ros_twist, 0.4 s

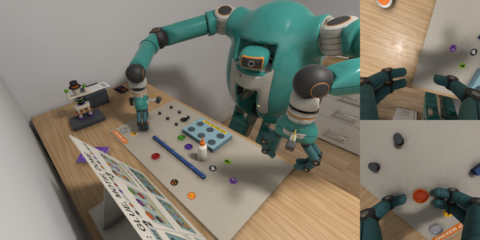R 533 -228 10, -1 0 -100, 62 78 0, 48, tips 0 -33 131, 12 32 131, -12 32 131. L 426 318 118, 0 0 -100, 23 -97 0, 48, tips 0 33 131, 12 -32 131, -12 -32 131. Base. Camera 880 442 557, -51 -63 -59, -75 66 -5

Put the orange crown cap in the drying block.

right_twist: {linear: {x: 0.000, y: 0.000, z: -0.015}, angular: {x: 0.00, y: 0.00, z: 0.00}}
right_gripper: {position: 0.049}
right_thumb: {thumb_x: 0.000, thumb_y: 0.000, thumb_z: -0.003}
right_index: {index_x: 0.000, index_y: 0.000, index_z: 0.000}
right_middle: {middle_x: 0.000, middle_y: 0.000, middle_z: 0.000}
left_twist: {linear: {x: 0.000, y: 0.000, z: 0.000}, angular: {x: 0.00, y: 0.00, z: 0.00}}
left_gripper: {position: 0.048}
left_thumb: {thumb_x: 0.000, thumb_y: 0.000, thumb_z: 0.000}
left_index: {index_x: 0.000, index_y: 0.000, index_z: 0.000}
left_middle: {middle_x: 0.000, middle_y: 0.000, middle_z: 0.000}
cmd_vel: {linear: {x: 0.000, y: 0.000}, angular: {z: 0.000}}
